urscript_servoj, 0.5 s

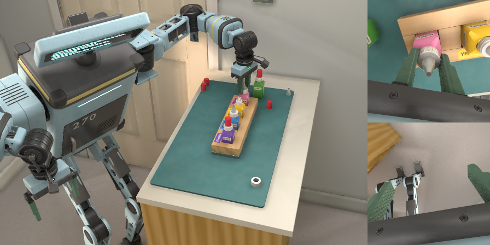R joints 8 126 25 128 117 -69 48, 385 -314 195, 0 0 -100, 0 -100 0, 110. L joints 109 107 -79 116 93 -89 13, 312 559 121, 0 0 -100, 7 -100 0, 31. Torso joints 382. Base. Camera 1263 -571 1074, -61 51 -60, 68 73 -6
servoj([0.1428, 2.2047, 0.4315, 2.2405, 2.0454, -1.2129, 0.8362]) # right
rq_move(0) # right
servoj([1.8941, 1.8641, -1.3821, 2.0227, 1.6236, -1.5590, 0.2294]) # left
rq_move(183) # left
set_torso([0.382])
set_base([0.000, 0.000, 0.0000])

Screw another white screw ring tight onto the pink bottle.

servoj([0.1451, 2.2053, 0.4328, 2.2407, 2.0472, -1.2143, 0.8367]) # right
servoj([1.9262, 1.8565, -1.4069, 2.0169, 1.6174, -1.5792, 0.0245]) # left
rq_move(197) # left
set_base([0.000, 0.000, -0.0001])
